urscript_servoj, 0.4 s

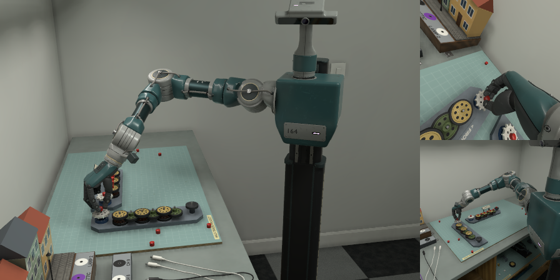R joints 27 95 -47 101 55 -49 66, 458 -544 75, 0 0 -100, 77 -63 0, 7, tips 15 35 125, 24 56 126, 7 56 126, -10 40 62, -22 39 56. Torso joints 682. Base. Camera 1489 213 702, -89 -34 -32, -35 94 -1
servoj([0.4792, 1.6553, -0.8208, 1.7587, 0.9527, -0.8510, 1.1520])
rq_move(237)
set_thumb([0.015, 0.035, 0.125])
set_index([0.024, 0.056, 0.126])
set_middle([0.007, 0.056, 0.126])
set_ring([-0.010, 0.040, 0.062])
set_little([-0.022, 0.039, 0.056])
set_torso([0.682])
set_base([0.000, 0.000, 0.0000])

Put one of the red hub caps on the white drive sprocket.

servoj([0.4748, 1.6527, -0.8261, 1.7557, 0.9450, -0.8435, 1.1589])
rq_move(255)
set_thumb([0.016, 0.040, 0.124])
set_index([0.024, 0.054, 0.125])
set_middle([0.007, 0.053, 0.125])
set_little([-0.021, 0.039, 0.056])
